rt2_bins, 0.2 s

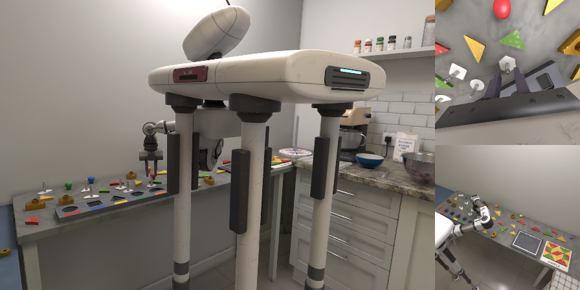R 662 -3 928, 0 1 -100, -36 -93 -1, 28. Base. Camera -514 539 1320, 76 -62 -19, -63 -78 2

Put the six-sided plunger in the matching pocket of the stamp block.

0 128 128 113 128 128 128 191 128 128 128
